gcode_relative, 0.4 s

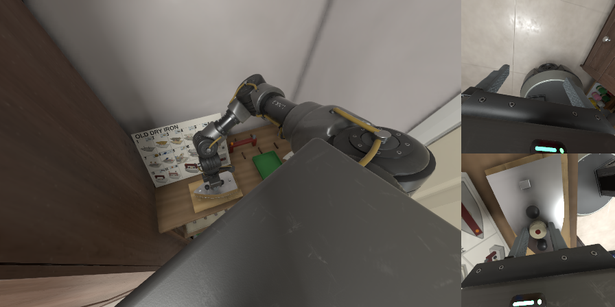R 409 -198 879, 0 0 -100, -94 34 0, 40. L -57 452 569, 0 0 -100, 93 -36 0, 110. Base. Head -40 55. Camera 106 -46 1608, 44 -37 -82, -64 -77 0

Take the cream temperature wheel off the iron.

T1 G91 G1 X0.2 Y0.0 Z4.4 A0.0 B0.0 C0.0 S19.5
